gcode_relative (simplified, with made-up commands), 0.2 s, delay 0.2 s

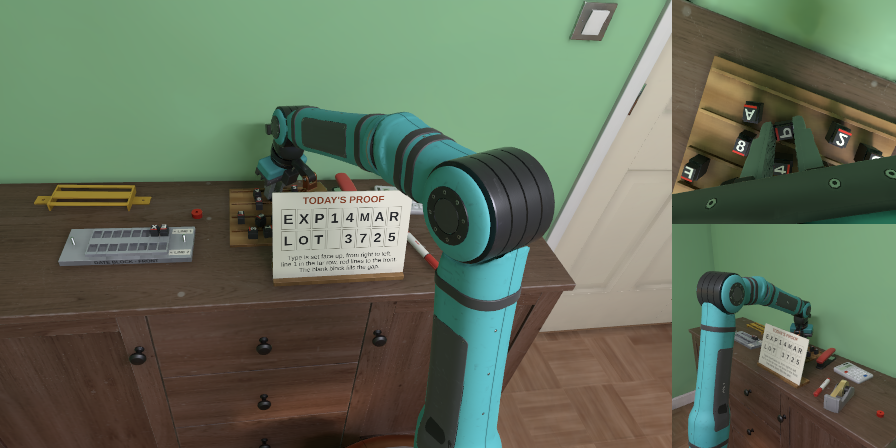R 703 336 33, 23 21 -95, 66 -75 0, 21. Camera -249 284 745, 76 -9 -64, -4 -99 9

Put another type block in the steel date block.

G91 G1 X-3.8 Y4.6 Z31.5 A-0.5 B-0.2 C1.0 S0.0
